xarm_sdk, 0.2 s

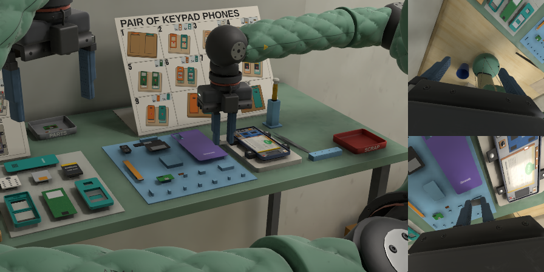R 615 -155 65, 0 0 -100, -55 -84 0, 21. L 550 327 302, 0 0 -100, 0 -100 0, 110. Camera -111 798 604, 58 -71 -41, -77 -64 3
right.set_servo_cartesian([614.8, -155.3, 64.6, 179.8, 0.2, -33.0])
right.set_gripper_position(165)
left.set_servo_cartesian([549.6, 327.4, 302.4, -180.0, 0.1, 0.0])
left.set_gripper_position(850)

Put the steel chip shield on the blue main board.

right.set_servo_cartesian([623.5, -207.7, 65.4, 179.7, 0.2, -29.5])
right.set_gripper_position(147)
left.set_servo_cartesian([549.7, 327.7, 302.3, -179.9, 0.1, 0.0])
